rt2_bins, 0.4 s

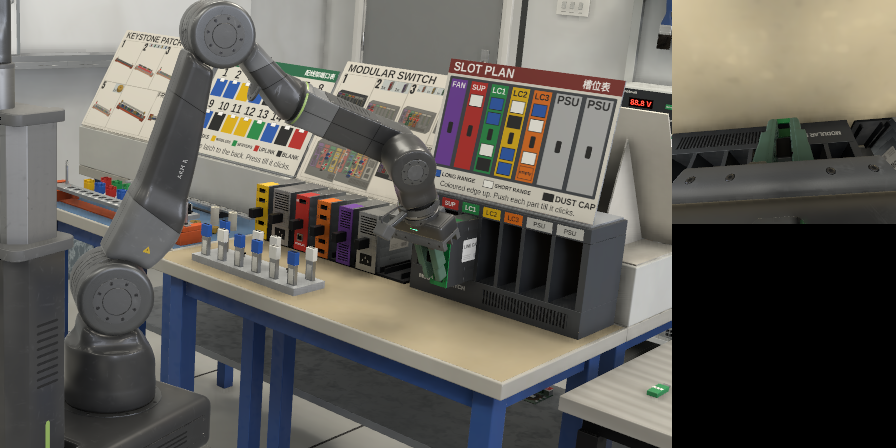R 475 -368 79, 43 -9 -90, 22 98 0, 14. Base. Camera -1108 -1046 574, 85 47 -24, 50 -86 7

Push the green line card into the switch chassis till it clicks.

0 172 119 128 128 128 128 255 128 128 128
